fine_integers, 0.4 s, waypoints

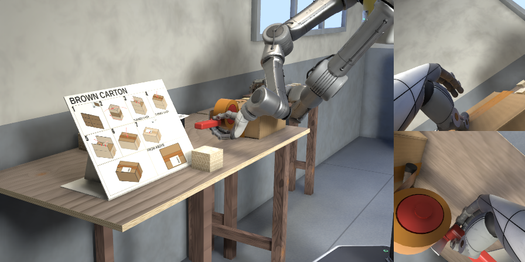R 650 -30 93, 83 -56 0, -7 -9 -99, 16, tips 16 33 134, 25 67 135, 6 64 135, -12 61 130. L 458 -326 139, 58 -58 -58, -42 40 -82, 42, tips 14 -24 131, 25 -82 135, 7 -82 135, -12 -83 131. Base. Camera 735 1703 485, -1 -97 -24, -100 1 0
64985,-3041,9289,-9727,16175,-17079,1648,1563,3265,13390,2450,6684,13523,645,6382,13466,-1170,6128,13020,45798,-32595,13864,-9753,23222,-12025,4176,1447,-2393,13113,2458,-8176,13505,691,-8202,13547,-1154,-8255,13130,0,0,0

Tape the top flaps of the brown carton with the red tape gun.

63966,-4979,14574,-7300,16593,-15382,125,962,5875,12415,2352,5113,12943,534,5206,12931,-1150,5947,12964,45821,-32440,13283,-9675,23142,-12079,5841,1215,-762,13128,2454,-8188,13552,687,-8167,13544,-1151,-8250,13130,-2,-1,-2
